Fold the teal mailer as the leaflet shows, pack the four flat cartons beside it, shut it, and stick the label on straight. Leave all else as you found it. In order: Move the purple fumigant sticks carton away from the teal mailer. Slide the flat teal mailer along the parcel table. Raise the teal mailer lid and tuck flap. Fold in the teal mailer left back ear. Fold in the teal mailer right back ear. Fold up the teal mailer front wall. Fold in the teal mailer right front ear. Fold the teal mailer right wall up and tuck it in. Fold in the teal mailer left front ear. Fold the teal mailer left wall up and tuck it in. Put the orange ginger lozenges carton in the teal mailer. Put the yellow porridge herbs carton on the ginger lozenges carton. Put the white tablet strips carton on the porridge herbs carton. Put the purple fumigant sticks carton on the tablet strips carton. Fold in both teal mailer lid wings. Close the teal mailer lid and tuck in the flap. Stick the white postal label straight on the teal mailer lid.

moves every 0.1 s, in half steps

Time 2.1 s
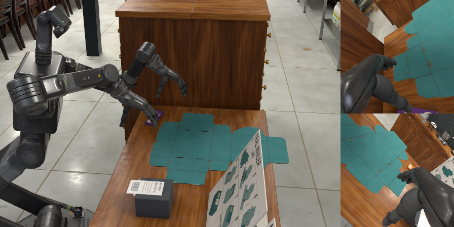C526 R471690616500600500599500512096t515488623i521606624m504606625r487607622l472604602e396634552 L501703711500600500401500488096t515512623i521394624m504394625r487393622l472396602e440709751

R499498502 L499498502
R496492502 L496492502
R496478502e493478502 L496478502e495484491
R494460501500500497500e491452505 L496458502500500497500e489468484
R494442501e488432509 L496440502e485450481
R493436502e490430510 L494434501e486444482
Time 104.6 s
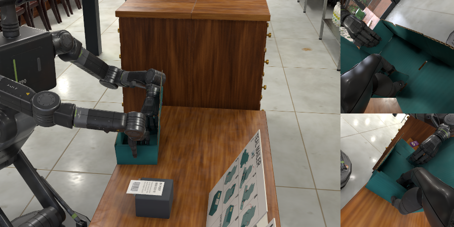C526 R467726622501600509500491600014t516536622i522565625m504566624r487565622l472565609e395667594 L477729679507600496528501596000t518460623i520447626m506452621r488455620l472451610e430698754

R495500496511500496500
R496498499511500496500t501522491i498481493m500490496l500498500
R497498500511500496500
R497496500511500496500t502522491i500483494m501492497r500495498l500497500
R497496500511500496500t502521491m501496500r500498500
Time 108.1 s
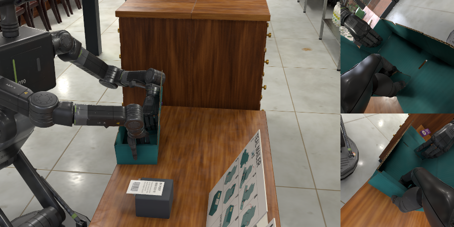C526 R467729621504599488500512599004t515539622i520557624m504558623r488558621l472558609e395665591 L477729680508600497528501596000t521462624i527449626m504454620r488455620l473450609e430698754

R498524496499500502500 L499500494
Li494516493
Lt498470483i499524489m502508496l499500500
hold
hold
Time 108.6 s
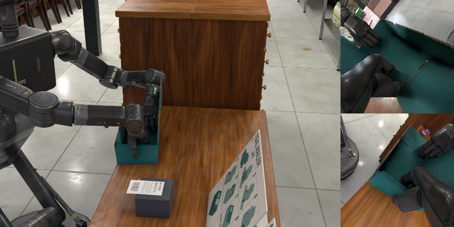C526 R467729621504599488500512599004t515539622i520557624m504558623r488558621l472558609e395665591 L477729680508600497528501596000t519459623i521446627m507451622r488455620l473451609e430698754

Lt497469483i498521491m498511494
hold
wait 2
Lt499470485
Lt498485494i500510496m499505497
L500500497500500503500t500501500i500499500m501500500
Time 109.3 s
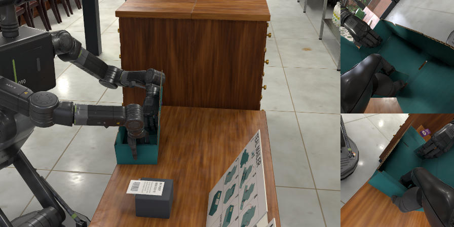C526 R467729621504599488500512599004t515539622i520557624m504558623r488558621l472558609e395665591 L477729680508600497528501596000t519459623i519446627m506451622r488455620l473451609e430698754

Lm500499500r500499500l500499500
Lt500502500i500499500m501498500r500498500l500498500
Lt500501499i500498500m500498500r500497500l500497500
Lt500502499i499497500m501496500r500496500l500496500
Lt498509500i500488499m500488502r500490501l499488500
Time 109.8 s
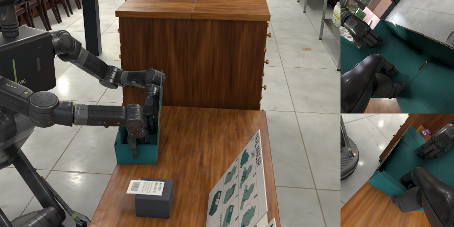C526 R467729621504599488500512599004t515539622i520557624m504558623r488558621l472558609e395665591 L476729679506600497528501596002t519463623i519444626m506448622r488452619l473448609e430698754

Lt497514501i501487500r500486501l499485500
Lt496511501i501488500m499490502r500488501l500489500
Lt498505501i501496500m499494502r499490501l500492500
Li501500499m499496501r499492501l500495500
Lm498497501l500496500
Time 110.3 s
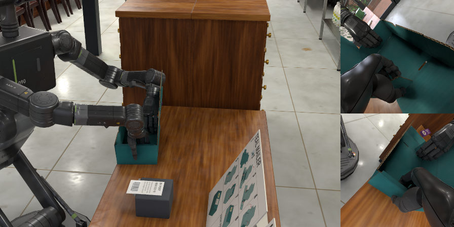C526 R467729621504599488500512599004t515539622i520557624m504558623r488558621l472558609e395665591 L476729679506600497528501596027t516476625i520432626m505434625r488435621l472432609e430698754

hold
L501498498t499499500
hold
L501496498t499499499
L501496498
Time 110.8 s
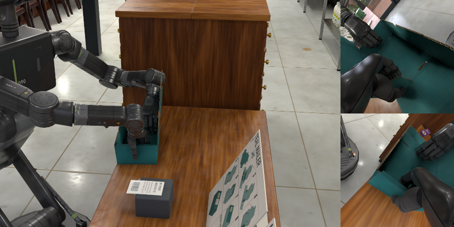C526 R467729621504599488500512599004t515539622i520557624m504558623r488558621l472558609e395665591 L476729680506600497528501596028t515475625i521432625m504433625r487432621l472430609e430698754

L500492497t500500499m500499500l500499500
L500486497t500502500i500498500m500498500r500498500l500498500
L497478498
L494470501t500504500i500496500m500496500r500496500l500496500
L492464501t500501500i500499500m500499500r500498500l500498500
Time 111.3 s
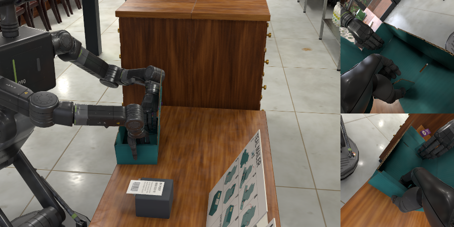C526 R467729621504599488500512599004t515539622i520557624m504558623r488558621l472558609e395665591 L476725680507600497528501596032t515477624i521430625m504430625r487430621l473428609e430697755

L492458501t500504500i500496500m500495500r500495500l500495500
L490456500t500501500i500499500m500499500r500499500l500499500
L490454500t500506500i500494500m500494500r500495500l500494500
L492454501t500501500i500499500m500499500r500499500l500499500
R498520496503500500500 L492454501t500506500i500494500m500494500r500494500l500494500
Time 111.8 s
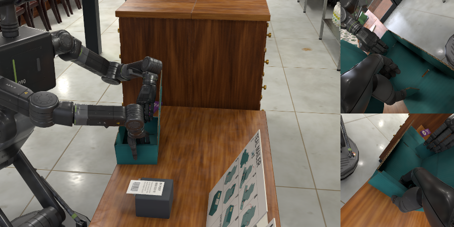C526 R467729621504599488500512599004t515539622i520557624m504558623r488558621l472558609e395665591 L473715680507600497528501596042t515482624i521425625m504425625r487425622l473422609e432694757

R497510498511500499500 L490456503t500499500i500499500m500499500r500499500l500499500
R495504494517502498500 L488462503499492504500t500505500i500494500m500494500r500494500l500494500
R490500490518502496500r500497499 L486474505499478512500t501500500i500499500m500499500r500499500l500498500
R480498480512504494500 L482484507499466517500t500506500i500494500m500495500r500494500l500495500
R470498467506508495500i500483493m501494497r501495498l501499500 L480488510498462519500t501500500i500499500m500499500r500499500l500498500
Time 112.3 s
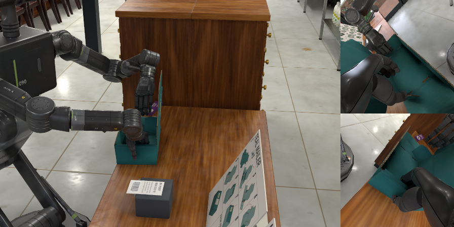C526 R467728621506600498501502600004t515540622i520558625m504559624r487559621l472558609e392668585 L471707681503600496520503598049t515485624i521421625m504421625r487420622l473418609e432692759

R462498458501510496500 L481488515499460517500t500506500i500495500m500495500r500495500l500496500
R460498457500510497500 L481488518498460519500t500501500i500499500m500498500r500499500l500497500e475508519
R506496515500498500500 L499498504500500500500t500506500i500495500m500495500r500495500l500496500
Lt500506500i500494500m500494500r500494500l500498500
Ll500498499
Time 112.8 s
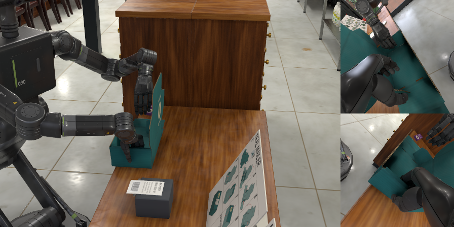C526 R462728615508600500505500600004t516540622i521559625m505559623r488557621l473557609e388669581 L468706682498600496509504600059t515490624i521416625m504416625r487415622l473411609e430692761

Ll500498499
hold
B501498499
B503488499
B505473500
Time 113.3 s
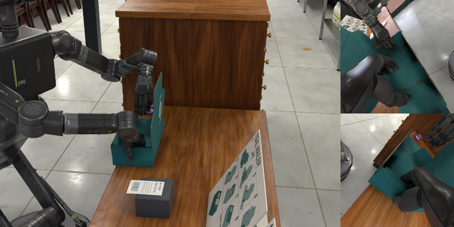C526 R463728617507600499504501600004t516540622i521559625m505559623r488557621l473557609e388669579 L469707681497600496509505600068t515495624i521412625m503411625r487411622l473412610e430692759

B507461501
Rt503526486i499481491r500498499 B507457500
B506463500
B504476500
hold
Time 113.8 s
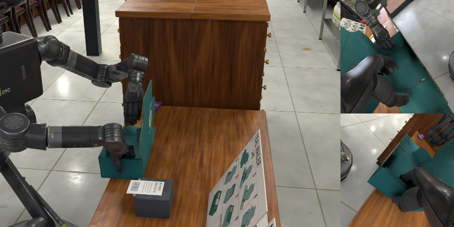C526 R455728596508600501504499600003t517540622i524559625m505559623r488558621l473557609e380669560 L460706660498600497509503600068t515495624i521411625m503411625r487411622l473412610e422692741

hold
L503502510
hold
hold
hold
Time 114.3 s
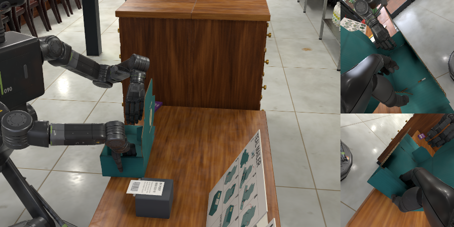C526 R456728598508600499503500600004t517540622i524558625m505559623r488558621l473558609e380669561 L461706662497600496509504600068t515495624i521411625m503411625r487411622l473412610e423692741

hold
Rt501526487m500494497l501500500
hold
hold
Rl499499499
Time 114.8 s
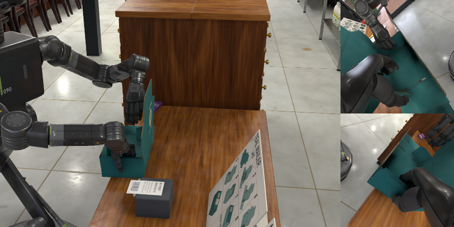C526 R456728598507600499504500600004t517540622i524558625m505559623r488558621l474558609e380669561 L461706662497600496509504600068t515495624i521411625m503411625r487411622l473412610e423692741

Lt500502500i500499500m501499500r500499500l499496499
R497500500 L496494505499488504500i500498500r500498500l499495498
R497504500 L496490512500474510500i500499500r500499500l499496499
R497508500i496480491l501500500 L495486519499462514500t500503500i500497500m500497500r500497500l499495498
R497510500 L495486519499458514500t500501500i500499500m500498500r500499500l499497499
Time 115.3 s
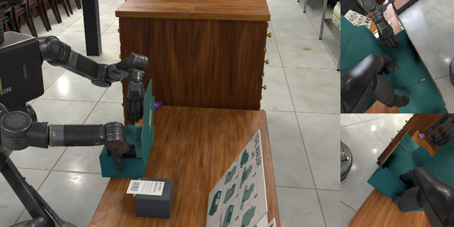C526 R456728598508600500504500600003t517540622i524558624m505558623r488558621l473557609e380669561 L460705664493600495495504600072t515497624i521410625m504410625r487409622l473409609e421691743

R497514500 L495486519499458514500t500505500i500495500m500495500r500495500l500495498
R497518500 L495486519499458514500t500502500i500499500m500499500r500499500l500497499
R498520499t501526487l499500500 L497486520499458514500t500505500i500495500m500495500r500495500l500495498
R498524499 L497486520499458514500t500502500i500498500m500498500r500498500l500498499
Rt503528486i497484494m500495499 L498490519499458514500t500505500i500494500m500494500r500494500l500496498
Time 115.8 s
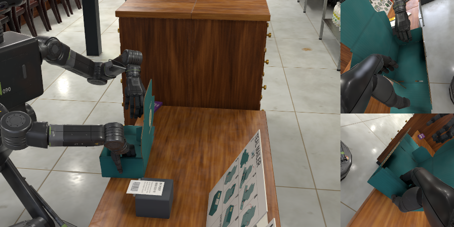C526 R456729598508600500504500600003t517540622i523558624m505558623r488558621l473558609e380670561 L459702669484598490461503592082t515502624i521404626m504405626r487404622l473404606e415691748

R498524499 L498492516499460514500t500502500i500498500m500498500r500498500l500498499e477512507
L498498516495460516500t500504500i500496500m500496500r500496500l499496498
L496502515488464516500t500502500i500499500l499498499
L495510516482464517500t500503500i500497500m500496500r500496500l500497499
L495514516481466515500m500498500r500498500
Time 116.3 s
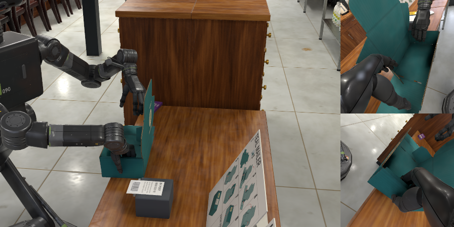C526 R456729598508600500503500600003t516540622i521558625m505558624r488558621l473558609e380670562 L457702673477594476434503575092t515507624i521400626m504400626r487399622l472399604e406696749

L494518518481466515500t500502500i500497500m500497500r500497500l500498499
L494518518481466515500t500502500
L494520518479464517500t500502500i500498500m500497500r500498500
L494520518479464517500t500502499r501498500l500498499
L491522518479466517500t500502499i500497499m500498500r501498500
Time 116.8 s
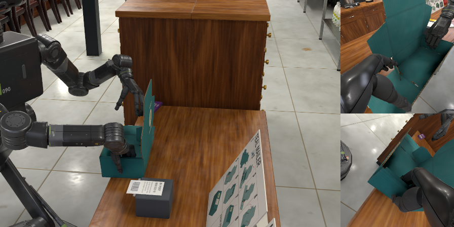C526 R456729598508600500503500600003t516540622i521558625m505558624r488558621l473558609e380670562 L456706677475585454415504552096t515510623i521397625m504396626r487396622l472397603e391705747

L490522520479466514500t501500500i500499500r500499500
L489528514479466514500t501501500i500498500m500498500r500498500l500499499
L491534508480466512500
L492544494483466509500
L496552482485468506500
